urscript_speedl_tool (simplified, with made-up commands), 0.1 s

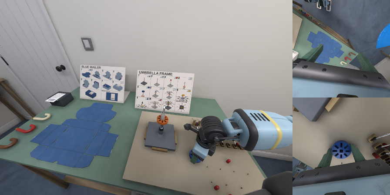R 242 509 222, 0 100 0, 64 0 77, 57. L -513 64 76, 0 100 0, -98 0 -21, 110. Base. Head -12 36. Camera 1356, 0 59 81, 100 0 0

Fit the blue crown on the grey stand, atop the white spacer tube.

right: speedl(in_tool([0.029, -0.007, -0.125, 0.02, -0.04, 0.13]), a=5)
right: rq_move(142)
left: speedl(in_tool([0.000, 0.000, 0.000, 0.00, 0.00, 0.00]), a=5)
left: rq_move(0)
set_base([0.000, 0.000, 0.00])
set_head([0.00, 0.00])
